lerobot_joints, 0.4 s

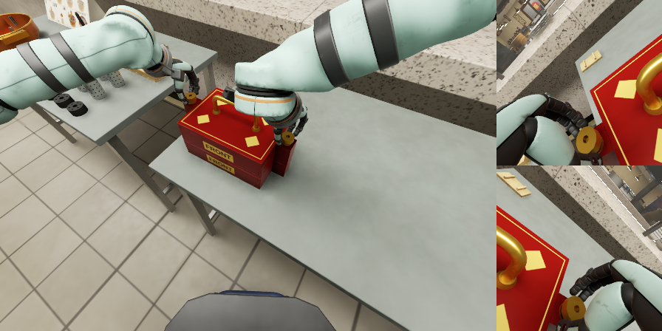R joints 139 35 -117 108 -115 92 -70, 509 -66 138, 0 0 -100, 70 -71 1, 32, tips 13 18 104, 20 61 106, 5 64 105. L joints 90 63 -65 93 91 -74 60, 644 183 138, -2 0 -100, -96 27 1, 32, tips 14 -18 104, 21 -64 106, 5 -61 105. Torso joints 154. Base. Camera 202 5 472, 56 3 -83, 4 -100 -1
{"right_j1.pos": 139.4, "right_j2.pos": 35.5, "right_j3.pos": -116.7, "right_j4.pos": 107.8, "right_j5.pos": -115.1, "right_j6.pos": 92.1, "right_j7.pos": -70.3, "right_grip.pos": 40, "right_thumb_x.pos": 12.8, "right_thumb_y.pos": 17.6, "right_thumb_z.pos": 104.3, "right_index_x.pos": 20.5, "right_index_y.pos": 61.5, "right_index_z.pos": 105.7, "right_middle_x.pos": 5.2, "right_middle_y.pos": 63.7, "right_middle_z.pos": 105.5, "left_j1.pos": 89.9, "left_j2.pos": 62.7, "left_j3.pos": -64.9, "left_j4.pos": 92.6, "left_j5.pos": 91.2, "left_j6.pos": -74.5, "left_j7.pos": 59.5, "left_grip.pos": 39, "left_thumb_x.pos": 13.7, "left_thumb_y.pos": -18.3, "left_thumb_z.pos": 104.4, "left_index_x.pos": 20.7, "left_index_y.pos": -64.2, "left_index_z.pos": 106.0, "left_middle_x.pos": 5.5, "left_middle_y.pos": -61.1, "left_middle_z.pos": 105.0, "t1.pos": 154.2, "forward.pos": 0.0, "left.pos": 0.0, "turn_left.pos": 0.0}

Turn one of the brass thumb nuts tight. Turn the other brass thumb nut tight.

{"right_j1.pos": 137.3, "right_j2.pos": 52.4, "right_j3.pos": -117.9, "right_j4.pos": 122.2, "right_j5.pos": -129.7, "right_j6.pos": 60.5, "right_j7.pos": -95.1, "right_grip.pos": 40, "right_thumb_x.pos": 12.4, "right_thumb_y.pos": 17.2, "right_thumb_z.pos": 104.3, "right_index_x.pos": 19.7, "right_index_y.pos": 61.9, "right_index_z.pos": 105.7, "right_middle_x.pos": 5.2, "right_middle_y.pos": 61.6, "right_middle_z.pos": 105.5, "left_j1.pos": 102.4, "left_j2.pos": 52.4, "left_j3.pos": -79.2, "left_j4.pos": 88.5, "left_j5.pos": 96.4, "left_j6.pos": -109.3, "left_j7.pos": 132.1, "left_grip.pos": 40, "left_thumb_x.pos": 12.7, "left_thumb_y.pos": -17.6, "left_thumb_z.pos": 104.4, "left_index_x.pos": 20.0, "left_index_y.pos": -61.4, "left_index_z.pos": 105.2, "left_middle_x.pos": 5.4, "left_middle_y.pos": -60.8, "left_middle_z.pos": 104.9, "t1.pos": 154.2, "forward.pos": -0.1, "left.pos": 0.1, "turn_left.pos": 0.0}
